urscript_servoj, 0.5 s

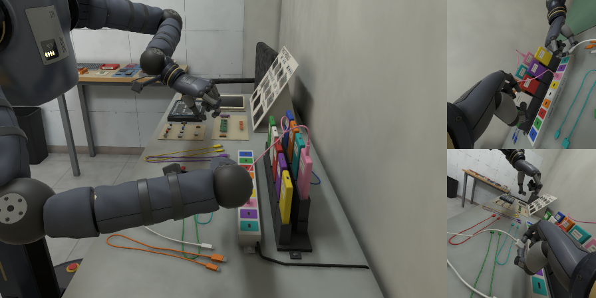R joints 31 31 -30 77 102 -82 -67, 488 -127 841, -21 42 -88, 11 91 41, 4, tips 18 33 106, 18 60 108, 6 45 63, -10 43 56, -22 42 51. L joints 75 46 -105 134 0 -66 72, 474 74 937, 48 1 -88, -72 58 -39, 14, tips 18 -27 107, 17 -67 108, 7 -43 74, -10 -40 66, -21 -39 60. Torso joints 705. Base. Camera 536 -781 1265, -3 90 -44, 100 4 1
servoj([0.5386, 0.5374, -0.5230, 1.3407, 1.7725, -1.4290, -1.1697]) # right
rq_move(243) # right
set_thumb([0.018, 0.033, 0.106]) # right
set_index([0.018, 0.060, 0.108]) # right
set_middle([0.006, 0.045, 0.063]) # right
set_ring([-0.010, 0.043, 0.056]) # right
set_little([-0.022, 0.042, 0.051]) # right
servoj([1.3160, 0.8025, -1.8375, 2.3349, 0.0006, -1.1578, 1.2495]) # left
rq_move(218) # left
set_thumb([0.018, -0.027, 0.107]) # left
set_index([0.017, -0.067, 0.108]) # left
set_middle([0.007, -0.043, 0.074]) # left
set_ring([-0.010, -0.040, 0.066]) # left
set_little([-0.021, -0.039, 0.060]) # left
set_torso([0.705])
set_base([0.000, 0.000, 0.0000])

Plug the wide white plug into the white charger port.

servoj([0.3248, 0.4693, -0.4450, 1.4402, 1.9276, -1.1559, -0.8155]) # right
rq_move(255) # right
set_thumb([0.019, 0.041, 0.102]) # right
set_index([0.019, 0.052, 0.104]) # right
set_middle([0.006, 0.046, 0.063]) # right
set_little([-0.021, 0.042, 0.051]) # right
servoj([1.3556, 0.6518, -1.9116, 2.3365, -0.0523, -1.1093, 1.0855]) # left
rq_move(217) # left
set_thumb([0.018, -0.026, 0.107]) # left
set_index([0.017, -0.068, 0.108]) # left
set_middle([0.007, -0.044, 0.074]) # left
set_little([-0.022, -0.039, 0.060]) # left
set_base([0.000, 0.000, -0.0002])
